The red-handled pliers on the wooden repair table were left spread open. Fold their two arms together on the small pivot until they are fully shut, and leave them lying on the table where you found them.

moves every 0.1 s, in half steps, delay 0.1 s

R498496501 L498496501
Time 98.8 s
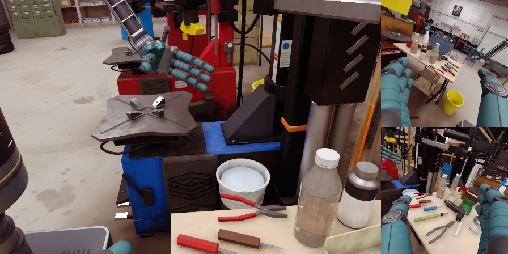C530 R488586298573507568567473431202t500381732i537616735m500616735r463616735e384480272 L486583488544507411418464456202t500620732i537383734m500383734r463383734e387482569

Li500497499r500497499
Li500483493r500483493
Li500472487r500472487
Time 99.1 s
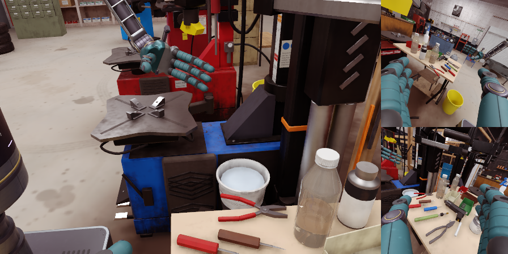C530 R488586298573507568567473431202t500381732i537616735m500616735r463616735e384480272 L486582488544507411418464456202t500620732i537383734m500383734r463383734e387482569

Li500463478r500463478
L497498502
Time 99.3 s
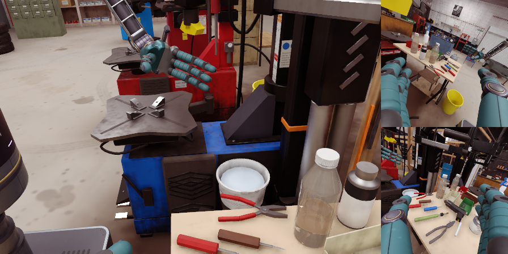C530 R488586298573507568567474431202t500381732i537616735m500616735r463616735e384480272 L486582488544507411418464456202t500620732i537368728m500383734r463368728e387482569

Li500480484r500480484
hold
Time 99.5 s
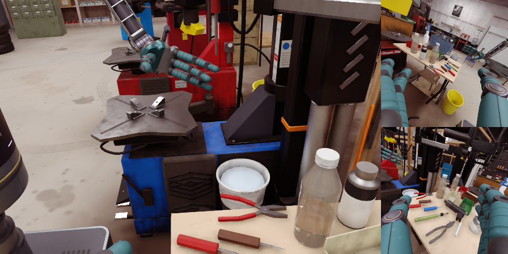C530 R488586298573507568567474431202t500381732i537616735m500616735r463616735e384480272 L486583488544507411418464456202t500620732i537346715m500383734r463346715e387482569

Li500494495r500494495
Lt500499500m500501500
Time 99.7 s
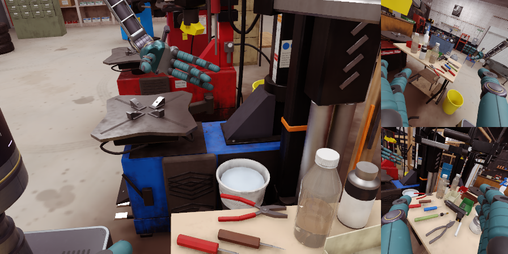C530 R488586298573507568567474431202t500381732i537616735m500616735r463616735e384480272 L485583488544507411418464456202t500620732i537338708m500383734r463338708e387482569

L501500487504498502500t500494500m500506500
L506504469508494504500t500488500m500512500
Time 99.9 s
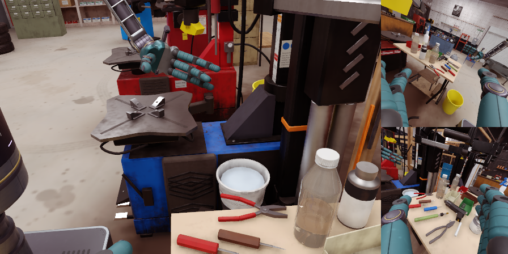C530 R488586298573507568567474431202t500381732i537616735m500616735r463616735e384480272 L485583488544507411418464456202t500620732i537336706m500383734r463336706e387482569

L512510443514490510500t500489500m500512500
L516518421521486517500t500490500m500511500
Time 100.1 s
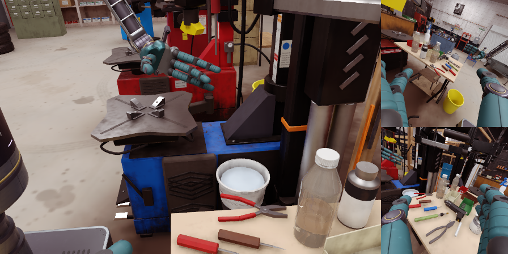C530 R488586298573507568567473431202t500381732i537616735m500616735r463616735e384480272 L486583485546510412419464454195t500613732i537336706m500390735r463336706e387480568

L519522404526484521500t500493500m500511500
L520524399529482521500t500494500m500511500
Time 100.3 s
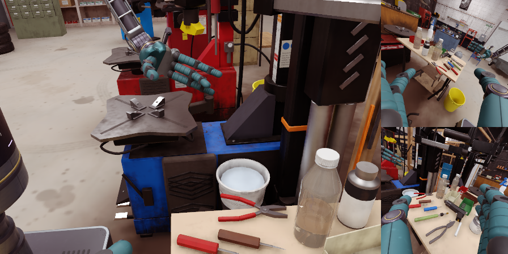C530 R488586298573507568567473431202t500381732i537616735m500616735r463616735e384480272 L489586477549518415424462448181t500607732i537336706m500398735r463336706e389475565

L519526401529482521500t500494500m500511500
R497496502 L518528407529482521500t500493499m500511500
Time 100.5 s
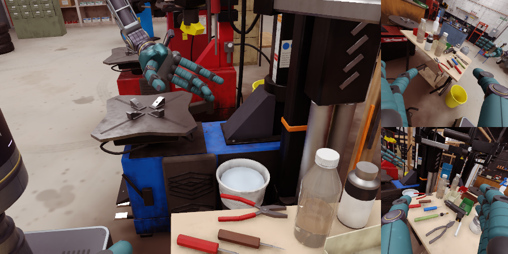C530 R488586298573507568567474431202t500381732i537616735m500616735r463616735e384480272 L492589466553530421430462439170t500603733i537336706m500405735r463336706e391469562

L517526415525486519500t500492499m500511500e532486466
L510520427521490517500t500492499m500509500e544478448
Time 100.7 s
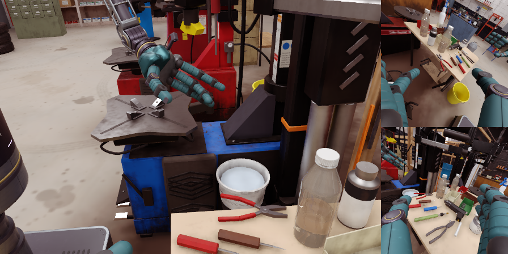C530 R488586298573507568567474431202t500381732i537616735m500616735r463616735e384480272 L495593456555542428438464431160t500599733i537336706m500411735r463336706e394467558

L509516440519490514500t500492500m500505500
L511514442518490512500t500491500m500503500e562452403
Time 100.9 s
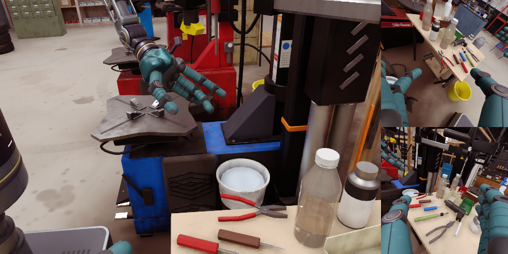C530 R488586298573507568567474431202t500381732i537616735m500616735r463616735e384480272 L496596449555549432442464427151t500595732i537336706m500416735r463336706e398465553

L512516448517490510500t500491500e562450389
L513516452517490510500t500500501i500501501m500505500r500501501e558448380
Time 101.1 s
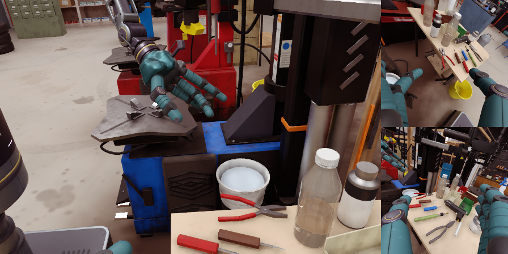C530 R488586298573507568567474431202t500381732i537616735m500616735r463616735e384480272 L498599441555556438447467422142t500590732i537336706m500419735r463336706e404460544

L512516455517490510500t500492501i500507506m500518500r500507506
L511514453517490510500t500498500i500499500m500499500r500499500
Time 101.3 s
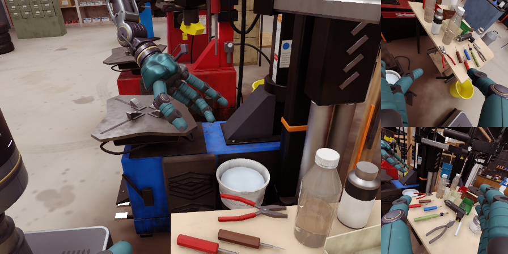C530 R488586298573507568567474431202t500381732i537616735m500616735r463616735e384480272 L500601436555562443451469419137t500586732i537336707m500421735r463336707e410456533

L513516452517490510500t500495499m500495500
L517518451518490509500
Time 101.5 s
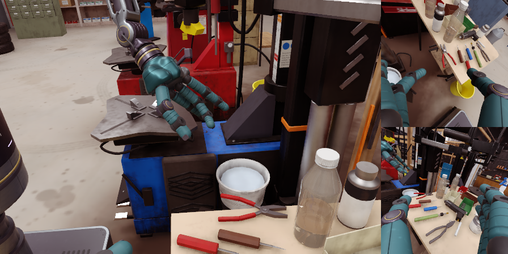C530 R488586298573507568567474431202t500381732i537616735m500616735r463616735e384480272 L501604431554566448455470416125t500583733i537339710m500430735r463339710e415451521

L517518451520488511500
L516516453520488511500
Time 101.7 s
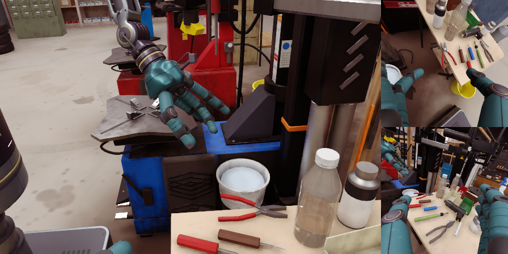C530 R488586298573507568567474431202t500381732i537616735m500616735r463616735e384480272 L502606427553570451457472414132t500583732i537336707m500423735r463336707e419448508

L515516455518490509500
L513518459516490509500
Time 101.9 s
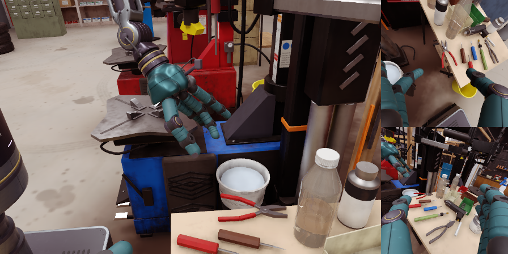C530 R488586298573507568567474431202t500381732i537616735m500616735r463616735e384480272 L505609420551576459463476410133t500582732i537335706m500421735r463335706e421445493

L514518461516490509500
L515520458517490507500
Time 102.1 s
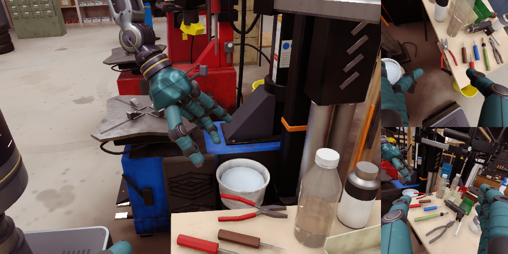C530 R488586298573507568567474431202t500381732i537616735m500616735r463616735e384480272 L506612416549579464466479408133t500582732i537335706m500421735r463335706e422444481

L521526449518488509500
L524536444522486511500
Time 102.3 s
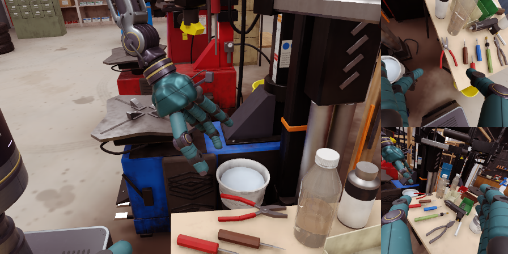C530 R488586298573507568567473431202t500381732i537616735m500616735r463616735e384480272 L508615411547583469470482406133t500582732i537335706m500421735r463335706e422443466

L527542445524486510500
L527544452523488508500
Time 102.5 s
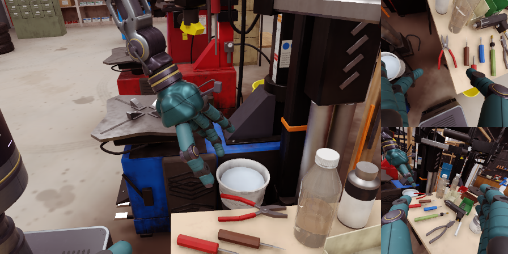C530 R488586298573507568567474431202t500381732i537616735m500616735r463616735e384480272 L510619406543587477475487404133t500582732i537335706m500421735r463335706e422446450

L524542464520488508500e496566396
L518534480515490507500e504560436
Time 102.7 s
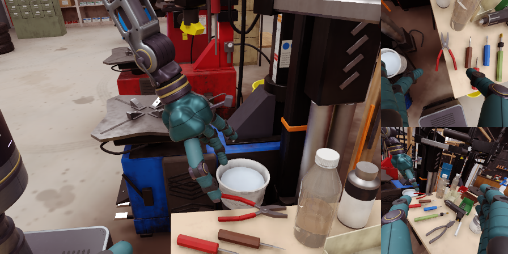C530 R488586298573507568567474431202t500381732i537616735m500616735r463616735e384479273 L513625401539591485480493402133t500582732i537335706m500421735r463335706e421452437

R498494504 L512522492508494502500e503542459
L504506499
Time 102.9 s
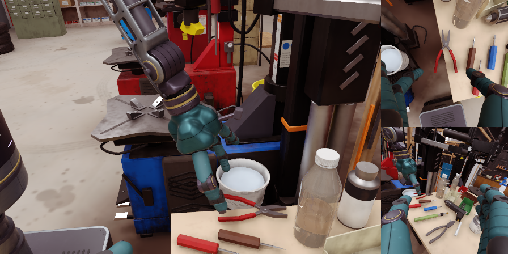C530 R488586298573507568567474431202t500381732i537616735m500616735r463616735e384479273 L515629398536593492484498401133t500582732i537335706m500421735r463335706e422458431

hold
hold
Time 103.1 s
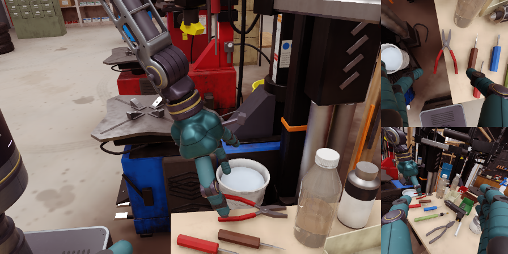C530 R488586298573507568567474431202t500381732i537616735m500616735r463616735e384479273 L516631398536593494485499401133t500582732i537335706m500421735r463335706e422460429

R498496501
R498496501 L498498501502500499500
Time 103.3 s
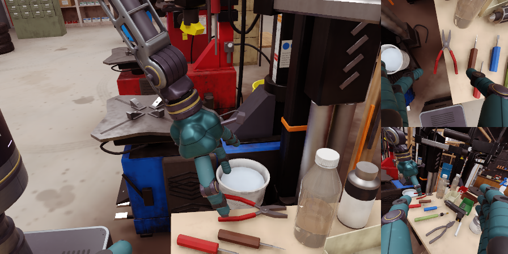C530 R488586298573507568567473431202t500381732i537616735m500616735r463616735e384479273 L516631398537593494484499401133t500582732i537335706m500421735r463335706e422459429

L498498501t500499500m500501500
L500504500i500501500r500501500
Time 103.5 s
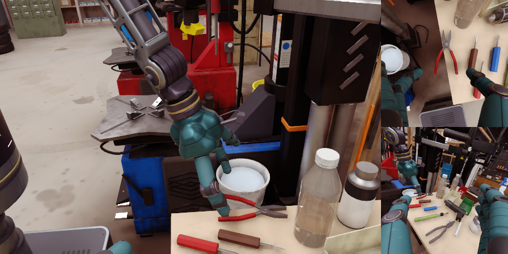C530 R488586298573507568567474431202t500381732i537616735m500616735r463616735e384480272 L516631398537593494484500401133t500582732i537335706m500421735r463335706e422459428

L503512501t500496500i500504504m500506500r500504504
L504522499500502500500i500500499m500503500r500500499e517534507
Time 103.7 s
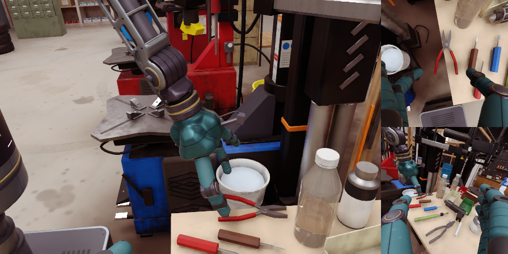C530 R488586298573507568567474431202t500381732i537616735m500616735r463616735e384480273 L516631398537593494485500401132t500581732i537336707m500421735r463336707e422460427

L506528498t500494500i500499499m500505500r500499499e520538511
L507532500t500497500m500505500e520542508
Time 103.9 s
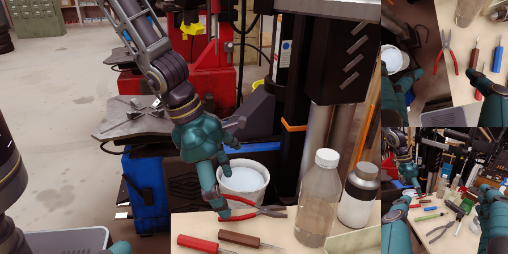C530 R488586298573507568567474431202t500381732i537616735m500616735r463616735e384479273 L517634397536593494484500401127t500579732i537336707m500425735r463336707e423463428

L509530496t500496500i500496496r500496496e519544506
L508526497t500492500m500505500e517540507
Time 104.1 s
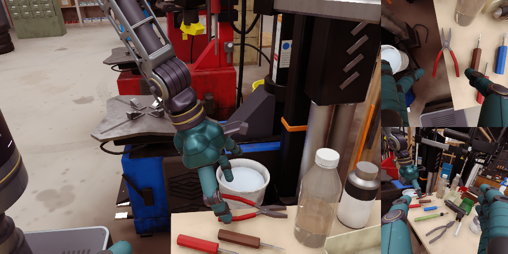C530 R488586298573507568567474431202t500381732i537616735m500616735r463616735e384479273 L518638397536593495484501401122t500577732i537341711m500427735r463341711e425466429

L507522500t500491500m500505500e515536507
L504516502499502498500t500496500m500505500e511528505
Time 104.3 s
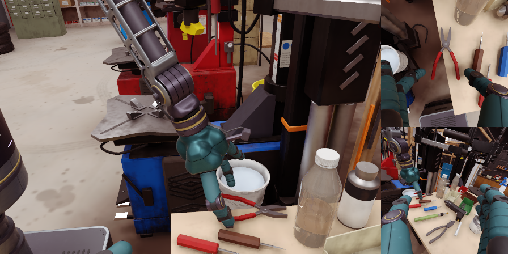C530 R488586298573507568567474431202t500381732i537616735m500616735r463616735e384479273 L519642397536593495484501401117t500575732i537341711m500429735r463341711e427470430

L504510502t500496500m500505500e510524508
Lt500495500m500505500e508516509
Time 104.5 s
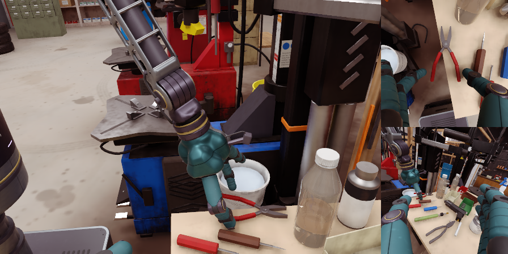C530 R488586298573507568567474431202t500381732i537616735m500616735r463616735e384479273 L520644397536593494483501401109t500570732i537341712m500432735r463341712e428473431

L497500499t500498500m500502500
Lt500495500i500497497m500506499r500497497
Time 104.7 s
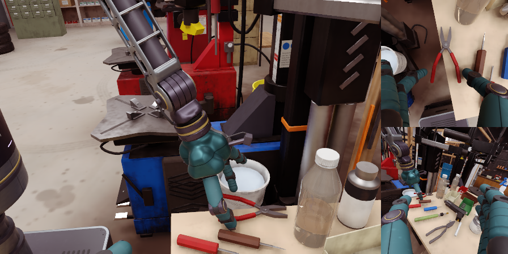C530 R488586298573507568567474431202t500381732i537616735m500616735r463616735e384479273 L521644396537593494483500402106t500569732i537341712m500435735r463341712e428473432

L496498498t500493500i500502502m500510499r500502502
Lt500491500i500507506m500513499r500507506
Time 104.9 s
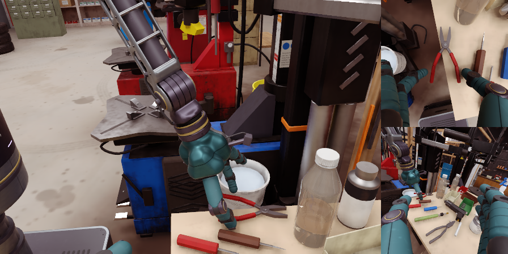C530 R488586298573507568567474431202t500381732i537616735m500616735r463616735e384480273 L521644396537593493483500401102t500567732i537342712m500437734r463342712e428473432

L497498499t500490499i500510507m500511499r500510507
L497498499503498501500t500491499i500510507m500509499r500510507
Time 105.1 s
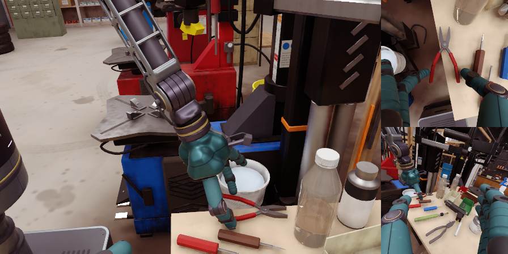C530 R488586298573507568567474431202t500381732i537616735m500616735r463616735e384480273 L520644395537593493483500401091t500563732i537345715m500444734r463345715e428473432

L496500498i500509506r500509506
L495498496502496499500i500511507r500511507
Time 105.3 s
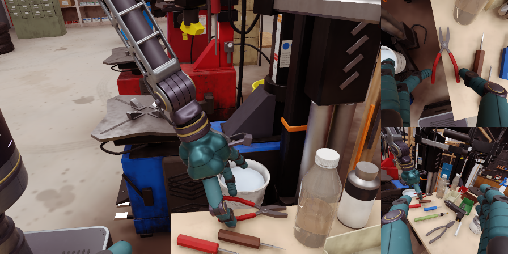C530 R488586298573507568567474431202t500381732i537616735m500616735r463616735e384480273 L520644395537593493483500401083t500560731i537351719m500449733r463351719e428473431

L495498496502494499500t500501501i500507504m500497501r500507504e498512487
L494498495502492499500t500494500i500501501m500503500r500502501
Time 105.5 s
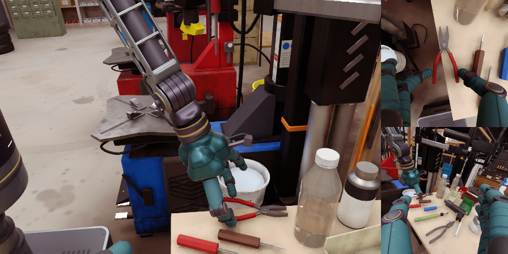C530 R488586298573507568567474431202t500381732i537616735m500616735r463616735e384480273 L520644395537593494485500401076t500556731i537357723m500452733r463357723e428473430

L494498495500492500500i500498498r500498498
L494500495500492500500t500494500m500506500
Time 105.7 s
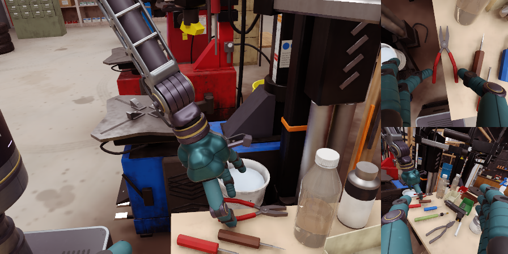C530 R488586298573507568567474431202t500381732i537616735m500616735r463616735e384480273 L520644394537593496488500401076t500555731i537361726m500450734r463361726e427473429

L495500493502492499500t500494500i500499499m500506500r500502501
L497498495502492499500t500495500i500505503m500506500r500506503
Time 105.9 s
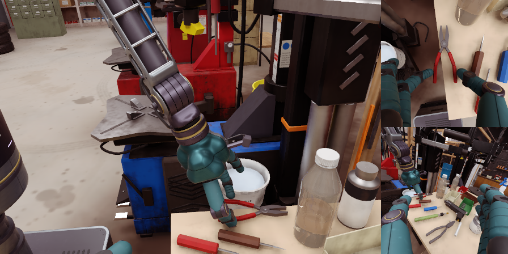C530 R488586298573507568567474431202t500381732i537616735m500616735r463616735e384480273 L519644393537593496491500400070t500552731i537360724m500454733r463360724e427474428

L497498495502492499500t500495500i500507504m500506499r500507504
L498498497503494501500t500495500m500506499r500507504
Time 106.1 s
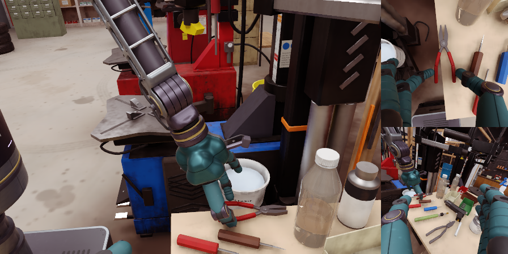C530 R488586298573507568567474431202t500381732i537616735m500616735r463616735e384480273 L519644393537593497494500400063t500548731i537360724m500457733r463362725e426474426

L497498495503494501500i500502501m500504500r500501500
L497500495502492499500i500496497r500495497
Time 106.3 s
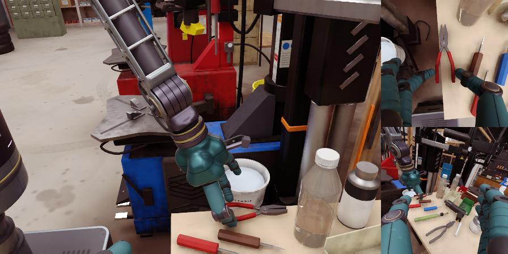C530 R488586298573507568567474431202t500381732i537616735m500616735r463616735e384480273 L519644392537593498496500400058t500546731i537365727m500460733r463366728e425474424

L497500495502492499500t500497500i500493496m500503500r500491495
L498500494502492499500t500497500i500492495m500503500r500491495e499518488
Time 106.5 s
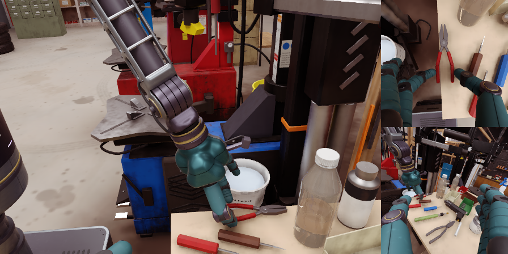C530 R488586298573507568567474431202t500381732i537616735m500616735r463616735e384480273 L519644391537593499499500400054t500544731i537365727m500461733r463366727e425474423

L499500496502494499500i500494496m500504500r500494496e501516494
L499500498502496499500t500498501i500496498r500496498
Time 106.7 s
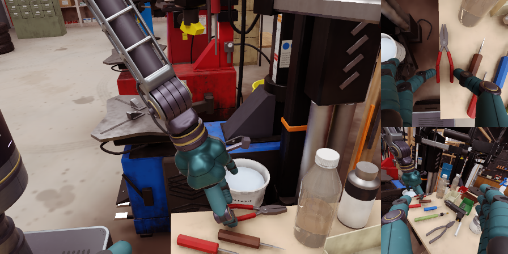C530 R488586298573507568567474431202t500381732i537616735m500616735r463616735e384480273 L518644391537593500501500400053t500542730i537361725m500462733r463361725e425475422

Lt500498501i500497499m500503500
Lt500498501m500503500r500498499
